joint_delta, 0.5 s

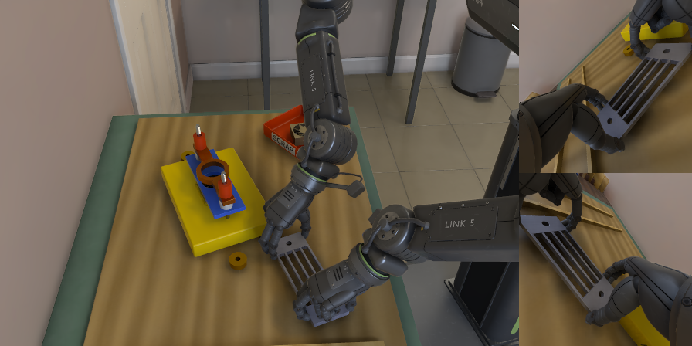R joints 70 1 -115 73 32 -49 86, 517 104 31, 1 1 -100, 93 36 1, 60, tips 13 0 104, 20 75 105, 6 71 105, -8 34 48, -18 34 43. L joints 73 55 -120 101 15 -37 90, 498 254 32, 1 0 -100, -99 11 -1, 60, tips 12 0 104, 20 -74 105, 6 -71 105, -8 -33 49, -18 -33 44. Torso joints 832. Base. Camera 699 706 757, -16 -73 -66, -97 24 -3

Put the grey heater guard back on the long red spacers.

R634565548662609418466485t501517500i500494500m500491499r500500500l500500500 L688559469640684424378485t500483500i499507500m500509499r500499499l500499499 B500500500
